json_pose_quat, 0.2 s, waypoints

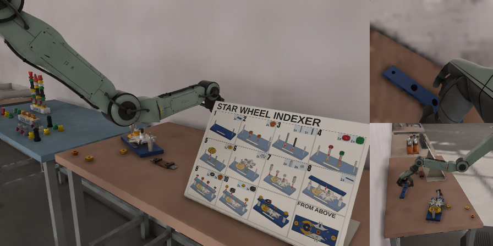R 821 96 37, -1 1 -100, 99 11 -1, 28, tips 22 23 129, 22 89 130, 8 52 89, -13 48 79. Base. Camera 107 -821 442, 47 84 -27, 87 -49 -1
{"arm": {"position": [0.821, 0.096, 0.037], "rotation": [0.006, -0.666, -0.746, 0.001], "gripper": 0.028, "thumb": [0.022, 0.023, 0.129], "index": [0.022, 0.089, 0.130], "middle": [0.008, 0.052, 0.089], "ring": [-0.013, 0.048, 0.079]}, "base": [0.000, 0.000, 0.000]}

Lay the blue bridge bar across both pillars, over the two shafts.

{"arm": {"position": [0.835, 0.087, 0.025], "rotation": [0.000, -0.675, -0.737, 0.001], "gripper": 0.029, "thumb": [0.022, 0.024, 0.129], "ring": [-0.013, 0.048, 0.080]}}
